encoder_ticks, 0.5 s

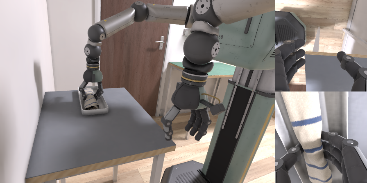R joints 93 29 -123 65 -62 15 -45, 639 -290 25, 0 0 -100, -100 10 0, 30, tips 0 -41 145, 23 5 146, 0 7 147, -23 9 146. L joints 108 41 -119 116 -69 5 -17, 469 205 116, 0 0 -100, 100 0 0, 63, tips 0 41 145, 23 -39 147, 0 -40 147, -23 -40 147. Torso joints 715. Base. Camera 754 513 380, -38 -85 -36, -92 38 9
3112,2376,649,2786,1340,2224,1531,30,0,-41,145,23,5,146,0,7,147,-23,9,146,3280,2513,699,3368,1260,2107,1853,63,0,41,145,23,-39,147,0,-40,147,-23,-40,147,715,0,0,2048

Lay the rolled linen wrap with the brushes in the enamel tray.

3108,2369,656,2768,1330,2229,1555,15,0,-29,143,23,0,144,0,1,144,-23,6,145,3280,2513,699,3369,1260,2107,1853,64,0,42,145,23,-40,147,0,-40,147,-23,-40,147,715,0,0,2048
